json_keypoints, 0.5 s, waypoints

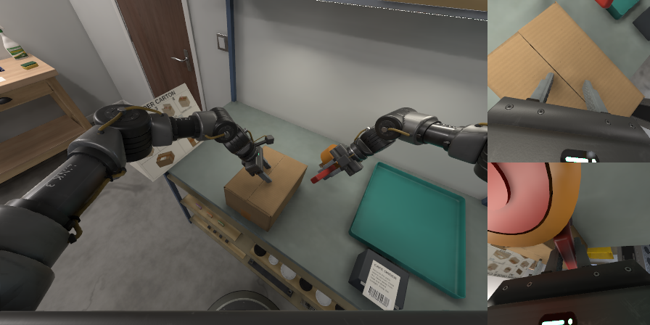R 566 -312 994, -7 59 -81, -79 -53 -32, 22. L 566 -94 1000, -3 -57 -82, -100 5 0, 56. Base. Head 0 49. Camera 126 0 1573, 65 0 -76, 0 -100 0
{"right": {"points": [573.7, -381.8, 1091.3, 582.3, -300.5, 1001.0, 549.3, -322.6, 987.7]}, "left": {"points": [569.4, -25.1, 1097.9, 528.3, -92.3, 999.7, 604.4, -95.8, 999.8]}, "base": [0.0, 0.0, 0.000], "head": [-0.001, 0.861]}

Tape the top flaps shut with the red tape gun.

{"right": {"points": [589.0, -384.9, 1132.7, 622.5, -278.7, 1086.9, 604.5, -278.6, 1078.3]}, "left": {"points": [569.9, -25.7, 1092.3, 528.5, -92.3, 993.8, 604.7, -95.9, 993.8]}, "base": [-0.1, 0.0, 0.000]}
